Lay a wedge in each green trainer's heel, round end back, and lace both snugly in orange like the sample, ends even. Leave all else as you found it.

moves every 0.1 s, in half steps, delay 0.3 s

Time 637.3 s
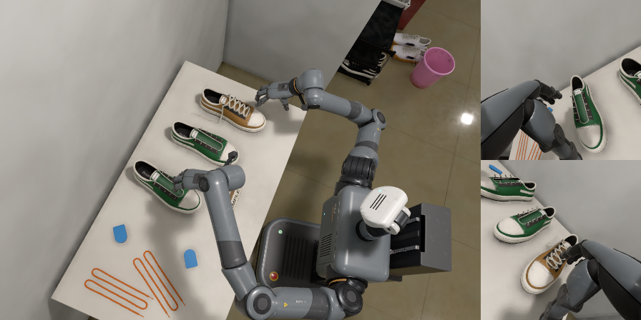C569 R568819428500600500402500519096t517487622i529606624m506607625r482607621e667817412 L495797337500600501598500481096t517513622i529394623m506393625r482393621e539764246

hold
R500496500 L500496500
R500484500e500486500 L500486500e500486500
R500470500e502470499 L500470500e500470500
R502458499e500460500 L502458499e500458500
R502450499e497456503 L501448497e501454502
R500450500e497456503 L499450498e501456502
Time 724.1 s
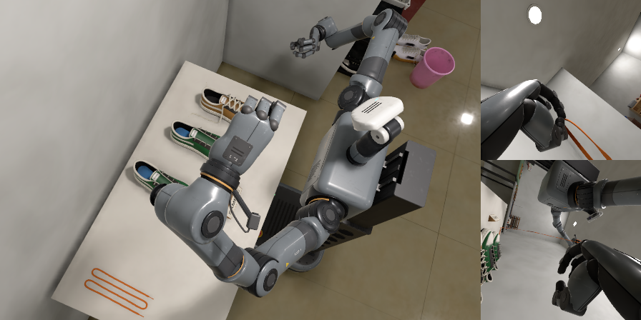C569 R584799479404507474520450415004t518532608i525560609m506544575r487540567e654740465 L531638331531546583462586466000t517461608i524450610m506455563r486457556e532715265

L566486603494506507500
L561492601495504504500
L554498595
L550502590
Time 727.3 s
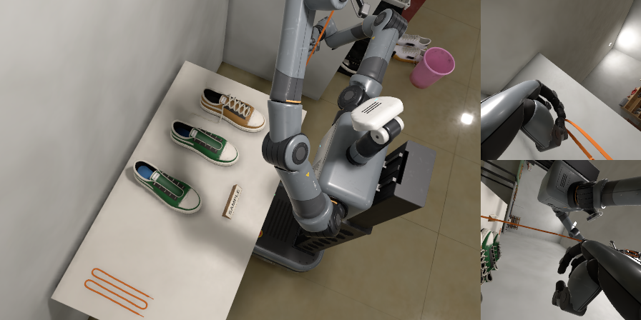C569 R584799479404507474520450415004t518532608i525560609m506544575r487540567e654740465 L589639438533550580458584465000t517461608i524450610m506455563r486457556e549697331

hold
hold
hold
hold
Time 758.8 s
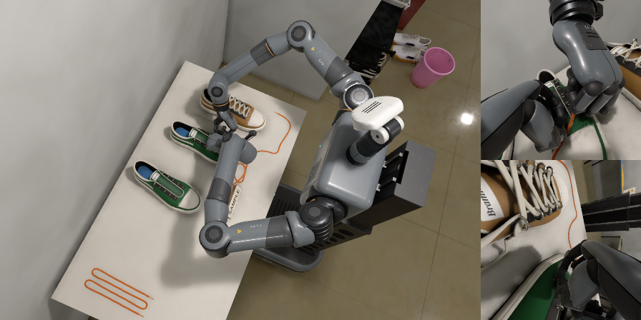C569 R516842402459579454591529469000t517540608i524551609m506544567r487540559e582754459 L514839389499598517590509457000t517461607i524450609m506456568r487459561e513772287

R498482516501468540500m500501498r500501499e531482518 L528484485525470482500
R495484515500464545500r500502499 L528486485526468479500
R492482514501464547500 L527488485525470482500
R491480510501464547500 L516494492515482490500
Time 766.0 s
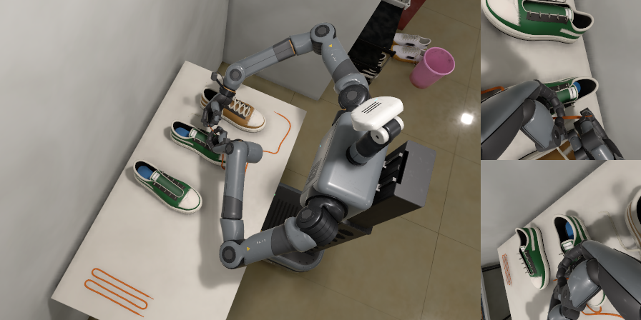C569 R506816398489514402449584517000t517540608i524551609m506545563r486543556e606768470 L510828400469526591549422539000t517461607i524450609m506456567r487460559e531805281

Rt500500498i500501498m500499505r500498504 Lm500499498r500499499
Rt500494499i501507499m500499508r500499507
Rt500492500i501509500m500501508r500498509 Lr500499499
Rt500492501i501508501m500500506
Rt500496501m500500505r500499504 L500500500
Rm500499503
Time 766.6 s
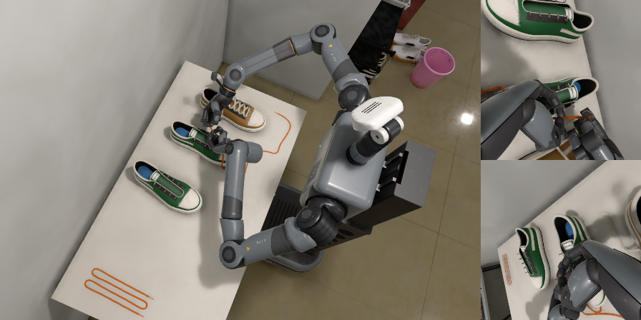C569 R505816398489514402449584517000t517538607i525554608m506544569r487542561e606768470 L510828400469527591549422539000t517461607i524450609m506455564r487458557e531805281

hold
R504500509502500499500
R508498527502500495500
R521502537505498485500 L507500497493492494500
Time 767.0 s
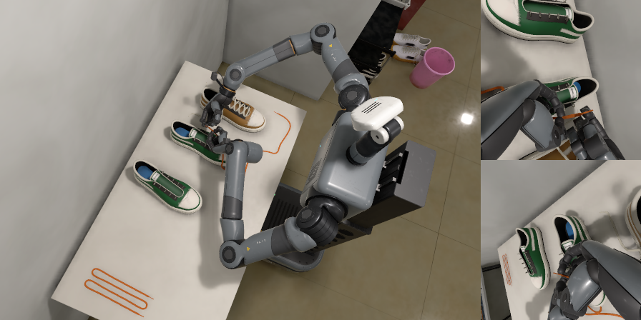C569 R505816398489514402449584517004t517532608i525560609m506544575r487540567e606768470 L510828400469526591549422539000t517461607i524450609m506455564r486458556e531805281

R538508537510498470500 L518502491482476481500e478486547
R552516534516498457500 L524504489472464472500e457462572
R559518531519496450500 L524504491469460469500e453450585
R560524522521496445500 L524504489469460469500e458446585
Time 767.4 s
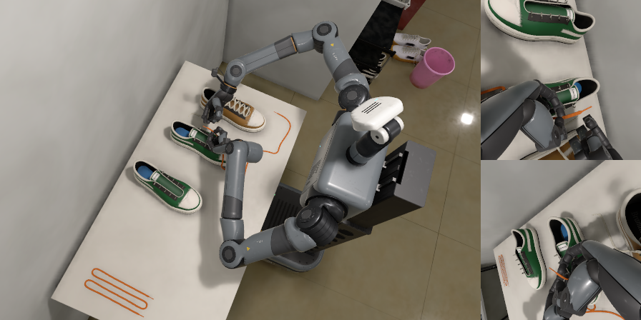C569 R510817405492519402459589521004t517532608i525560609m506544575r487540567e608764471 L511828398464534587541422548000t517461607i524450609m506455564r486458556e529805286

R556528512523496442500 L523504487469460469500e466446579
R549532498523494442500 L521506488469460469500e476448576
R540534487521494445500 L522510489469460469500e483450571
R537538479521494445500 L519514488469460471500e489454565
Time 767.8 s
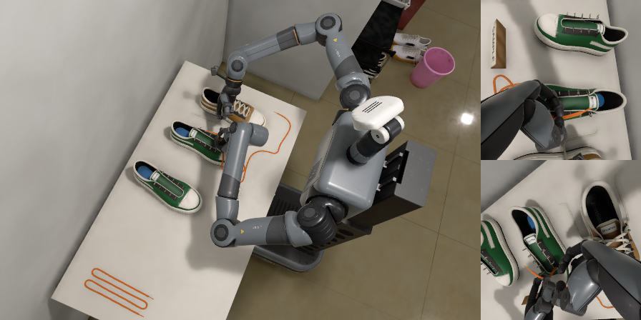C569 R522822410502532405491594532004t517532608i525560609m506544575r487540567e605756470 L516830396453557567511429569000t517461607i524450609m506455564r486458556e520794303

R536540475523496442500 L517516489469460471500e494458556
R526530479517496455500 L515518490469462469500e499462552
R513514489509498479500 L515520490471462468500e502466549
L513516490478470476500e503476535
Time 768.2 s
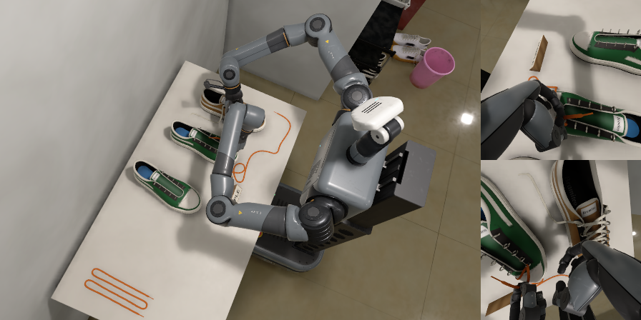C569 R531830407521541411528584546004t517532608i525560609m506544575r487540567e591756465 L520833392452580536474447581000t517460607i524450609m506455564r486458556e518784317

L507506497489484489500
hold
hold
hold
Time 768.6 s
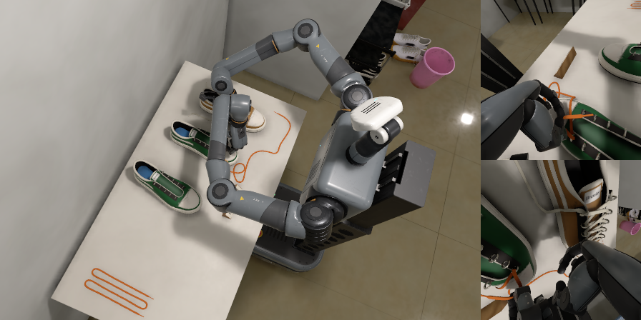C569 R534833405528543414540576551004t517532608i525560609m506544575r487540567e588757463 L523838389463592509446470579000t517460607i524450609m506455564r486458556e518779324

hold
hold
hold
L501512497497508510500e498486505
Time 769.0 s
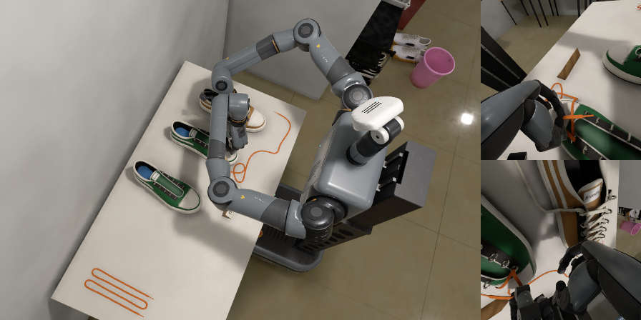C569 R534833405528543414539577551004t517532608i525560609m506544575r487540567e588757463 L523838389463593509445471579000t517460607i524450609m506455564r486458556e518779324

L500522496496516519500e496474512
L500526496496520523500e498468516
L500524496498518522500e499474515
L501516497499510513500e501482513
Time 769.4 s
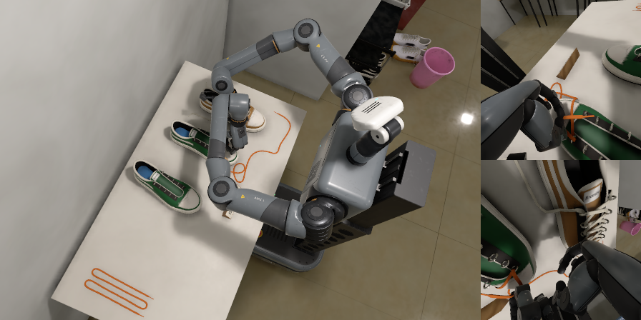C569 R534833405528543414539577551004t517532608i525560609m506544575r487540567e588757463 L523839389459591510450469581000t517460607i524450609m506455564r486458556e518776325

R500500500
hold
L500498500500500500500
hold
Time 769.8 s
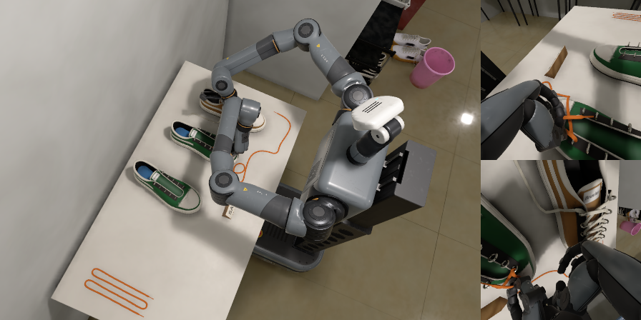C569 R534833405528543414539577551004t517532608i525560609m506544575r487540567e588757463 L523843389449585513463465586000t517460607i524450609m506455564r486458556e518772328

L499500498
R501498504 L497502497
R503496507 L492502497e497490499
R503496507 L489502498e496482501
R505496507 L487500499499498498500e497482503
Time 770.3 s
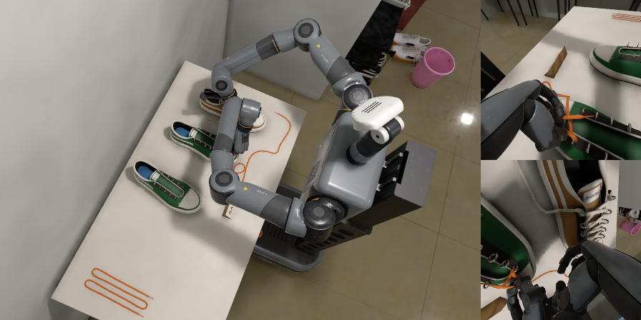C569 R534833406528543414539577551004t517532608i525560609m506544575r487540567e588757463 L523843388449585513463465586000t517460607i524450609m506455564r486458556e518772328

R505494507 L488498502501490491500
R503494507 L491496504502482484500
R503496507 L491494505503476480500
R503496507 L492492507504472477500
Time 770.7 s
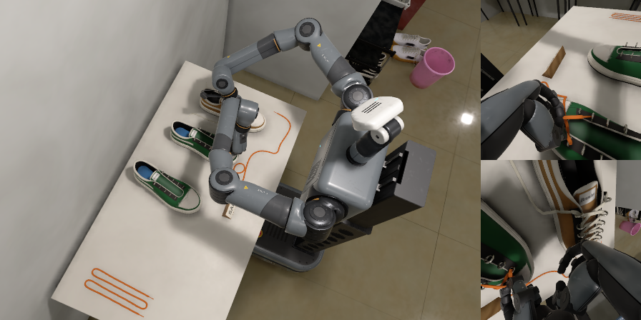C569 R535832407528543414539577551004t517532608i525560609m506544575r487540567e589756464 L520844388450586512461466585000t517460607i524450609m506455564r486458556e517769328

R502496506 L493494509505470474500
L492494507505470474500
L489496504508470476500
L486498503510470475500
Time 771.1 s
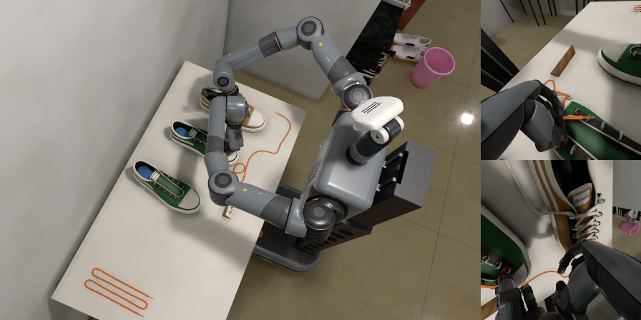C569 R536831409528543414539577551004t517532608i525560609m506544575r487540567e591755464 L519842389463593506441472575000t517460607i524450609m506455564r486458556e517773326

L484498502508472476500
L483498500502474478500
L483496500493476483500
L485494499486480486500
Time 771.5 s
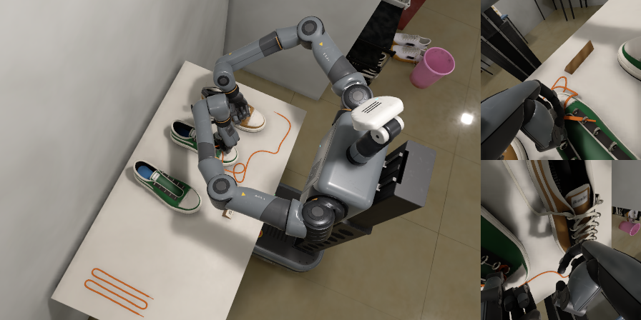C569 R536831409528543414539577551004t517532608i525560609m506544575r487540567e591755464 L517842390481598504421482558000t517460607i524450609m506455564r486458556e517776323

L490494502488490492500
hold
L499500498499500503500
hold
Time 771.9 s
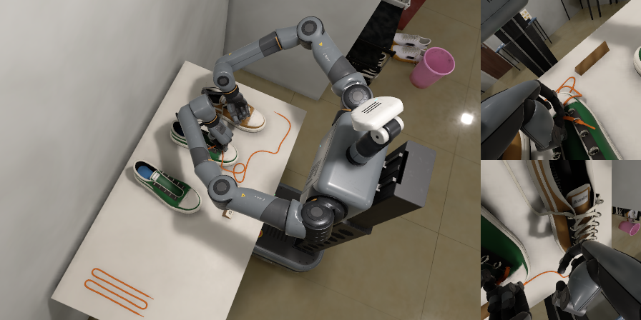C569 R536831409528543414539577551004t517532608i525560609m506544575r487540567e591755464 L514841390493600496411495544000t517460607i524450609m506455564r486458556e519778327

hold
Rt500504500i500497500
Rt500506500i499495500 Lt501498499i500501499m500501502r500500502
Ri499495500 Lt500503500i500494500m500500506r500502506
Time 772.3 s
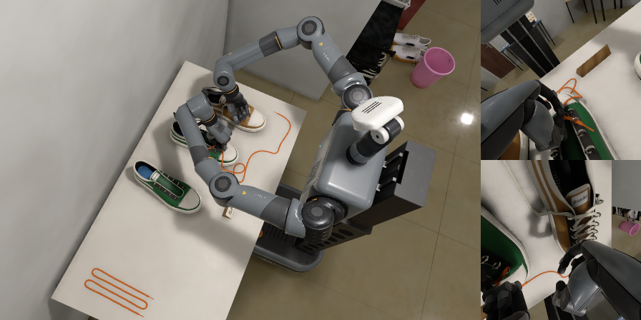C569 R536831409528543414539577551004t517532608i525560609m506544575r487540567e591755464 L514841390493600495411495544000t517460607i524450609m506455564r486458556e519777327

Rt500504500i499495500 Lt500507500i501490500m500501510r500501507
Rt500503500i499495500 Lt501507500i501490500r500500507
Rt500503500i499495500 Lt501506500m500500505r500501505
Rt500504499 Lt500502500i500498500m500500503
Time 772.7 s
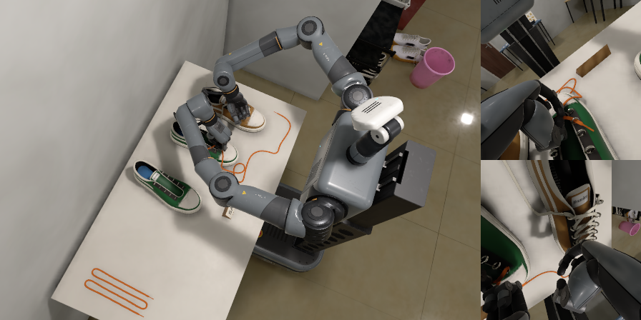C569 R536831409528543414539577551000t517538608i525555609m506544575r487540567e591755464 L514841390492600495411495544000t517463607i525445609m506456569r487459561e519777327

Rt501502498i500497498m500500499r500500499 Lr500501502
Rt501503498i500497498m500500497r500500497 Lm500500501
Ri500497498
Rm500500497r500500497
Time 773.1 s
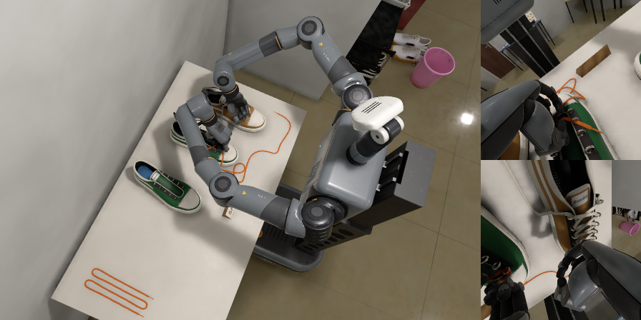C569 R536831409528543414539577551000t517540608i524551609m506544575r487540566e591755464 L514841390492600495411495544004t517468607i525439609m506456575r487460566e519777327

Rm500500497r500500498
Rm500500497r500501498
hold
hold
Rt500502499
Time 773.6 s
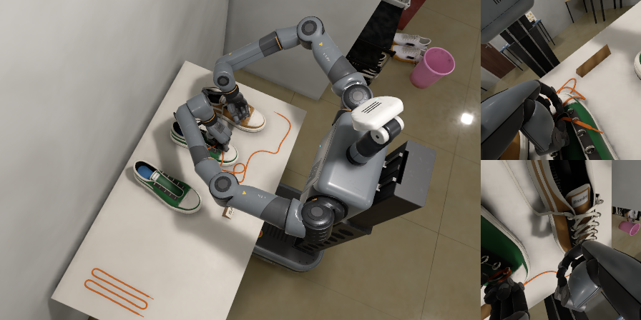C569 R536831409528543414539577551000t517540607i524551609m506544569r487541562e591755464 L514841390492600495411495544003t517468607i525439609m506456575r487460567e519777327

hold
Ri500498499
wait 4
L500496500
L497480499502500499500
R497500499501496504500 L492464497506500498500
R487500490510480520500 L486466491520498497500
R477498479520462540500 L479476485534498493500
R470496473525454548500i500499499 L472482479542500492500
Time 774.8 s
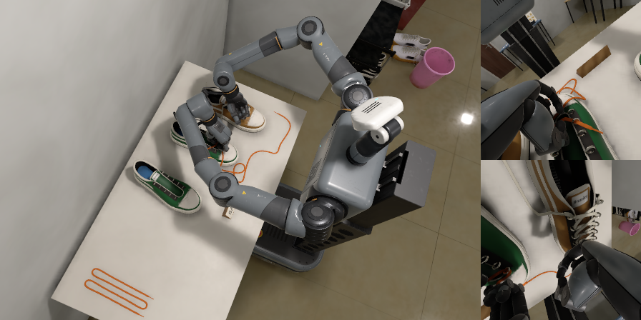C569 R535831409528543414538577552000t517540607i524551609m506544569r487541562e590755464 L513837390493600497410495544003t517468607i525439609m506456575r487460567e518776325

R470496473528452549500t501501499 L470486477544500492500
R473496474526452550500 L472488479546498491500
R475498475526454550500t500501499e489460487 L474488482546498491500
R475498475526454550500 L474488482547498493500
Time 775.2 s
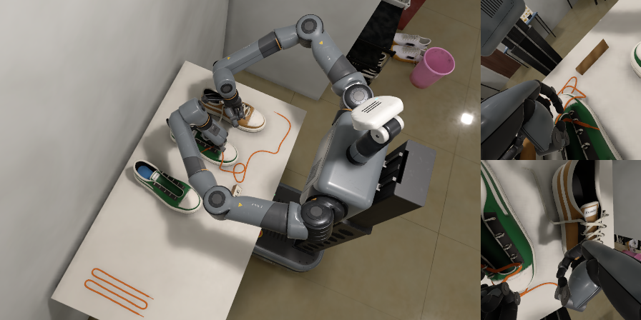C569 R531831405535564431500573568000t517540607i524551609m506544569r487541562e587749462 L508833388497598522410488542003t517468607i525439609m506456575r487460567e514777309

R475500475526454550500 L474488482543500494500
R477502474526454550500 L482494488526500496500
R477506474526454550500i500498499
R477512474526452550500 L501500502
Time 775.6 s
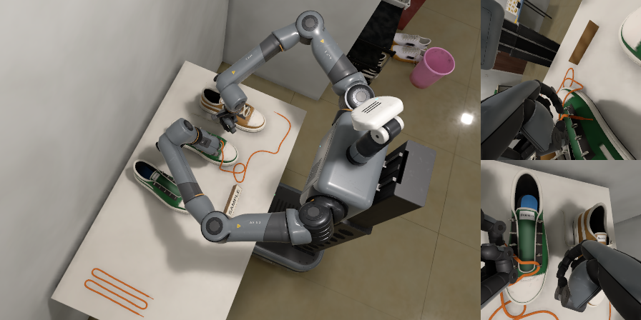C569 R524832401526587458451550572000t517540607i524551609m506544569r487541562e585742459 L502829385502585553408480535003t517468607i525439609m506456575r487460567e515782292

R478518472524454551500
R478518470523456549500
R478520472522460545500
R485528482515474528500t501502499
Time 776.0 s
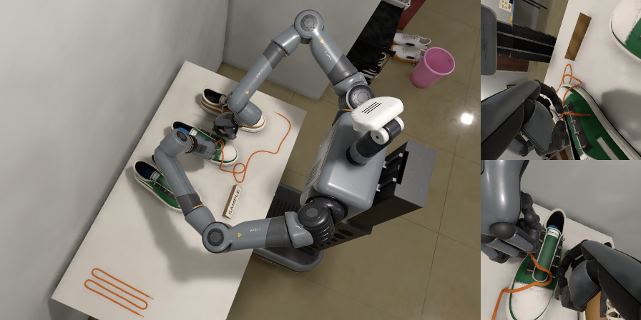C569 R519834396502598481416512553000t516540607i524551609m506544569r487541562e581740456 L501829384503580560408479534003t517468607i525439609m506456575r487460567e516783291

R490536495
R488528507501500504500
R487514510
R483502511t501504499i500496498m500500499r500500499
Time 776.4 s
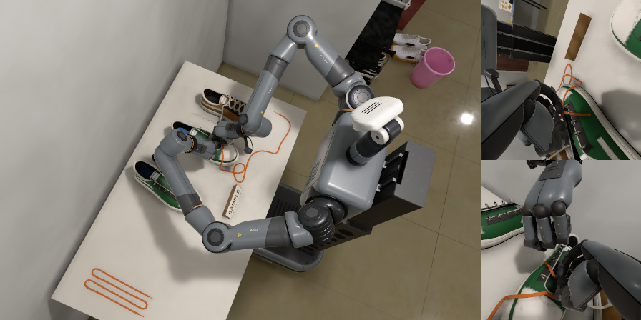C569 R514839391480598492406483531000t517540607i524551609m506544569r487541562e576745453 L501829384503580559408479534003t517468607i525439609m506456575r487460567e516783291

R484498508t501505499i499495498m500500497r500500497
R490498506
R495498504t501505498m500500497
Rm500500497r500501498
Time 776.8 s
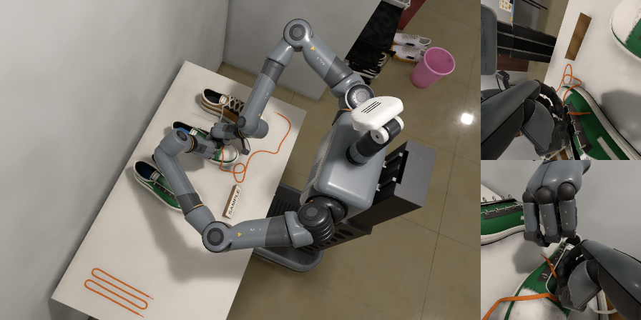C569 R510842393479597492407482531000t517540607i524550609m506544568r487541561e576746453 L501829384503580559408479534003t517468607i525439609m506456575r487460567e516783291

Rm500501498r500501498
Ri500496497m500501498
Rr500501499
hold
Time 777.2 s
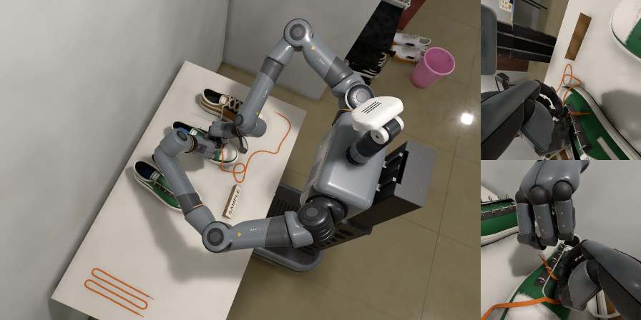C569 R510842394479597493407482531000t516541607i524550609m506544564r487542557e576746453 L501829384503580559408479534003t517468607i525439609m506456575r487460567e516783291

hold
L499520496493502498500
L497540493489504498500
L495546493487506499500
L494542496487506501500
